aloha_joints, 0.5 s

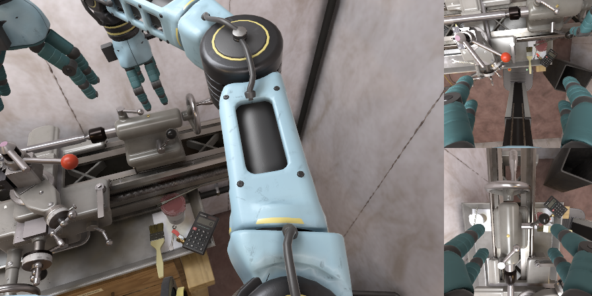R joints 103 13 -99 53 -85 98 33, 598 -137 1225, 3 -17 -98, -99 -11 -1, 84, tips 19 -50 131, 19 50 131, -19 50 131, -19 -50 131. L joints 124 11 -98 75 -57 98 -26, 455 4 1351, 0 0 -100, 0 -100 0, 112, tips 19 66 131, 19 -66 131, -19 -66 131, -19 66 131. Torso joints 876. Camera 48 -187 1623, 65 -12 -75, -20 -98 -1
[2.172, 0.197, -1.710, 1.315, -0.998, 1.707, -0.454, 1.00, 0.019, 0.066, 0.131, 0.019, -0.066, 0.131, -0.019, -0.066, 0.131, -0.019, 0.066, 0.131, 1.799, 0.228, -1.725, 0.931, -1.485, 1.710, 0.572, 0.75, 0.019, -0.050, 0.131, 0.019, 0.050, 0.131, -0.019, 0.050, 0.131, -0.019, -0.050, 0.131, 0.876]

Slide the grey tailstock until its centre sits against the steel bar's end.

[2.173, 0.196, -1.711, 1.316, -0.998, 1.707, -0.454, 1.00, 0.019, 0.066, 0.131, 0.019, -0.066, 0.131, -0.019, -0.066, 0.131, -0.019, 0.066, 0.131, 1.827, 0.238, -1.717, 0.956, -1.466, 1.741, 0.587, 0.76, 0.019, -0.051, 0.131, 0.019, 0.050, 0.131, -0.019, 0.051, 0.131, -0.019, -0.051, 0.131, 0.876]
